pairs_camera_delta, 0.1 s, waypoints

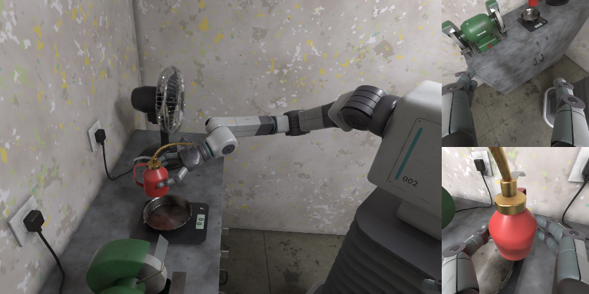R -197 88 878, -88 45 -14, -38 -52 76, 69, tips 0 -47 145, 12 39 147, -12 39 146. L 320 255 414, -71 34 61, 56 -25 79, 126, tips 0 75 145, 12 -74 147, -12 -74 147. Camera 1610, 5 -84 -55

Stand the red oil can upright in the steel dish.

R: position x=+41 y=+47 z=-44 rotation rx=-0.2 ry=-3.3 rz=-2.1 grip=-15 thumb thumb_x=+0 thumb_y=+32 thumb_z=-6 index index_x=+0 index_y=-27 index_z=-6 middle middle_x=+0 middle_y=-23 middle_z=-4 | L: position x=+0 y=+0 z=+0 rotation rx=+0.0 ry=-0.1 rz=+0.1
